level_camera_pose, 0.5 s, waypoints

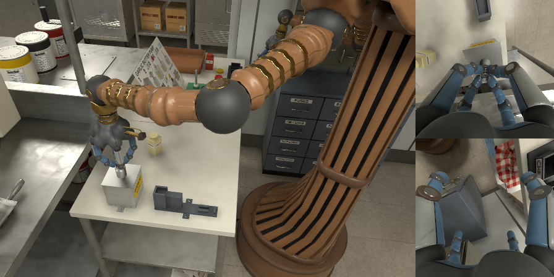R 409 826 1651, -8 100 5, -25 -7 97, 195, tips 0 -110 179, 109 0 179, 0 109 179, -109 0 179. L -275 739 729, 2 100 1, 43 0 -90, 18, tips 0 19 178, 18 0 179, 0 -19 178, -19 -1 179. Base. Camera 926, 2 65 76, 100 -4 0
R602707663492600505475493597195t500500500i500500500m500500500r500500500 L431685432502600501543500410018t500500500i500500500m500500500r500500500 B500500500

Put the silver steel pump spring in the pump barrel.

L431686432502600500543500410004t500497499i494500497m500505498r505500498
